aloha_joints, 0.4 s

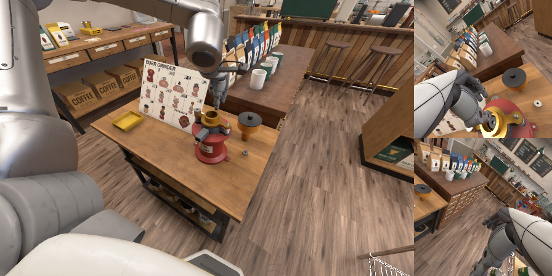R joints 15 107 31 108 -75 94 -150, 406 -388 444, 0 0 -100, 100 0 0, 104, tips 9 -10 133, 25 112 135, 7 113 135, -11 113 131. L joints 124 70 -111 116 -98 62 -99, 565 189 255, 0 0 -100, -99 -14 0, 30, tips 15 -27 134, 26 -73 135, 7 -74 136, -11 -44 71. Torso joints 645. Base. Head 25 45. Camera 127 33 546, 64 30 -71, 42 -91 0
[2.166, 1.221, -1.930, 2.023, -1.719, 1.085, -1.734, 0.29, 0.015, -0.027, 0.134, 0.026, -0.073, 0.135, 0.007, -0.074, 0.136, -0.011, -0.044, 0.071, 0.270, 1.859, 0.544, 1.892, -1.306, 1.633, -2.614, 1.00, 0.009, -0.010, 0.133, 0.025, 0.112, 0.135, 0.007, 0.113, 0.135, -0.011, 0.113, 0.131, 0.645, 0.000, 0.000, 0.000, 0.433, 0.791]

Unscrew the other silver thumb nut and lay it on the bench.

[2.033, 1.546, -1.945, 2.010, -1.520, 0.792, -2.594, 0.29, 0.014, -0.027, 0.134, 0.026, -0.072, 0.135, 0.007, -0.074, 0.136, -0.011, -0.044, 0.071, 0.268, 1.858, 0.542, 1.891, -1.308, 1.632, -2.618, 1.00, 0.009, -0.010, 0.133, 0.025, 0.112, 0.135, 0.007, 0.113, 0.135, -0.011, 0.113, 0.131, 0.646, 0.000, 0.000, 0.000, 0.433, 0.791]
